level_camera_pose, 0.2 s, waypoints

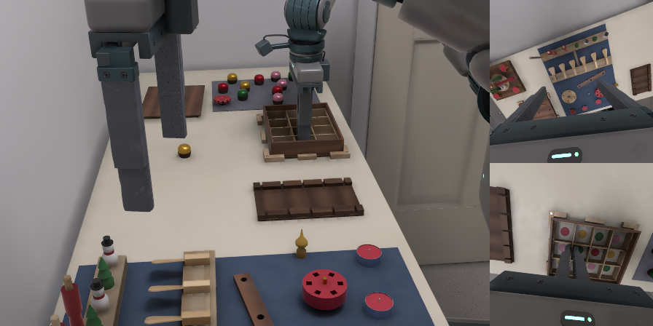R 107 540 1102, -1 100 0, -6 0 100, 8. L -88 260 492, 0 100 0, 12 0 99, 128. Base. Camera 563, -1 48 88, 100 3 0
R527635526499600500494500600008 L478565373500600500512500599128 B500500500

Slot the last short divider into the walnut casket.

R527635526500600501494499600020
